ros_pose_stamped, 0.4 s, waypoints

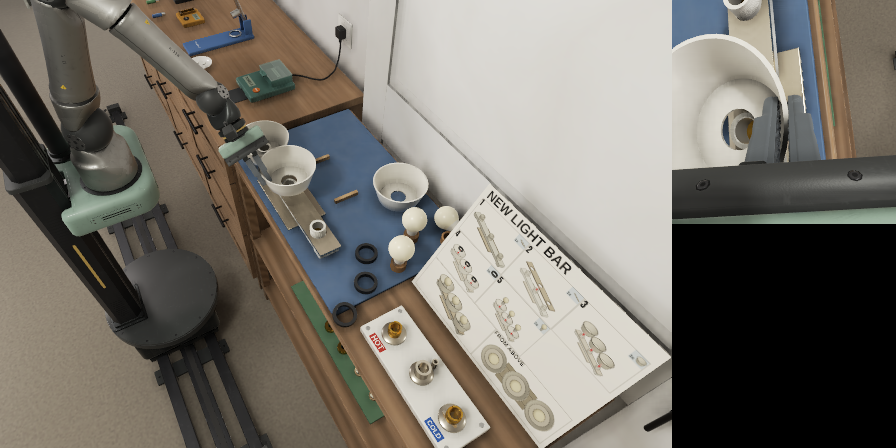R 382 -307 116, 23 -61 -76, -95 0 -30, 6. Base. Camera 150 -1098 953, 30 55 -78, 88 -47 1
pose: {position: {x: 0.3819, y: -0.3068, z: 0.1164}, orientation: {x: 0.627, y: -0.698, z: 0.324, w: 0.123}}
gripper: {position: 0.0058}
base: {forward: 0.0000, left: 0.0000, turn_left: 0.000}

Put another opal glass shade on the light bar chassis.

pose: {position: {x: 0.3819, y: -0.3065, z: 0.1114}, orientation: {x: 0.626, y: -0.698, z: 0.325, w: 0.122}}
gripper: {position: 0.0000}
